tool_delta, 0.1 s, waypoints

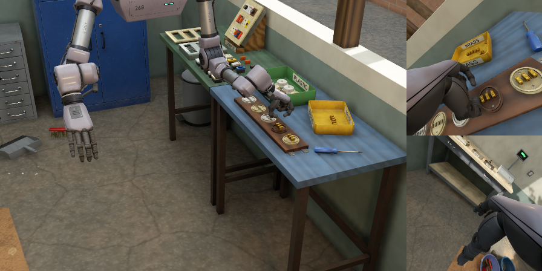R -358 822 1338, 0 100 0, 42 0 -91, 96, tips 15 -12 123, 26 105 124, 5 106 125, -16 106 122, -40 102 103. L 311 995 1847, 0 100 -1, -90 0 -43, 12, tips 15 -27 108, 23 -66 110, 5 -44 74, -11 -40 66, -27 -38 59. Base. Camera 1820, 0 50 86, 100 0 0

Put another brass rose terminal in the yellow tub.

R501500500500500500500 L498508536500500485501t500500500i500500500m500500500r500499499l500500500 B500500500
